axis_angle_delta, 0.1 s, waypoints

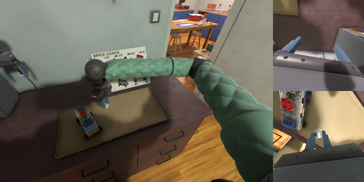R 583 63 148, -1 0 -100, 85 -52 0, 24. L 775 520 262, 0 0 -100, 0 100 0, 110. Camera 145 -13 607, 73 -16 -66, -21 -98 0

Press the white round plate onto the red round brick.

right position: -0.2 3.0 -0.1; rotation: 0.02 -0.02 -1.00 7.7; gripper: 0.0
left position: 0.0 0.0 0.0; rotation: 0.43 -0.89 -0.11 0.1
